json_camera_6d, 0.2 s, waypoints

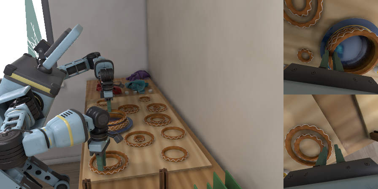R -158 281 1050, 3 95 31, -17 31 -93, 24. L -189 86 1542, 3 95 32, 16 31 -94, 14. Base. Camera 652, -4 -95 -32
{"right": {"position": [-0.158, 0.281, 1.050], "rotation": [0.985, 0.026, -0.171, -0.170, 0.312, -0.935], "gripper": 0.024}, "left": {"position": [-0.189, 0.086, 1.542], "rotation": [0.986, -0.082, 0.143, 0.162, 0.315, -0.935], "gripper": 0.014}, "base": [0.000, 0.000, 0.000]}

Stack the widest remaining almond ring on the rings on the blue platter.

{"right": {"position": [-0.154, 0.302, 1.059], "rotation": [0.987, 0.022, -0.162, -0.160, 0.317, -0.935], "gripper": 0.024}, "left": {"position": [-0.189, 0.097, 1.545], "rotation": [0.986, -0.088, 0.140, 0.159, 0.273, -0.949], "gripper": 0.010}, "base": [-0.001, 0.001, 0.000]}
